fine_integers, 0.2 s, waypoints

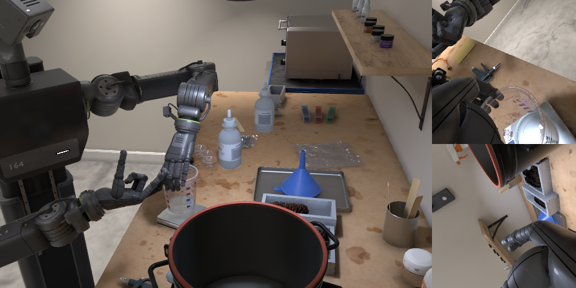R 481 124 1163, -5 62 78, 36 74 -57, 79, tips 12 -7 104, 20 86 106, 6 85 105, -9 34 55, -18 32 50. L 366 266 1031, -5 9 -99, -50 86 11, 81, tips 12 13 102, 18 -89 104, 4 -85 106, -10 -84 102, -23 -82 89. Camera 1178 -180 1575, -74 51 -44, 58 81 -3
48089,12436,116349,-6548,-1691,-3330,7928,1235,-666,10438,2020,8557,10552,560,8486,10542,-852,3405,5510,-1806,3238,4963,36582,26592,103121,8119,-30036,-1594,8060,1240,1257,10234,1774,-8854,10387,376,-8525,10591,-1007,-8379,10212,-2319,-8213,8883

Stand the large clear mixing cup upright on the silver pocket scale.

48069,12441,116354,-6545,-1697,-3329,7945,1236,-695,10467,2014,8556,10568,555,8491,10537,-853,3406,5526,-1754,3247,4922,36590,26419,102952,8105,-30073,-1566,7165,1239,-845,10635,1679,-7556,10687,413,-7622,10660,-1003,-8361,10215,-2347,-8329,8766
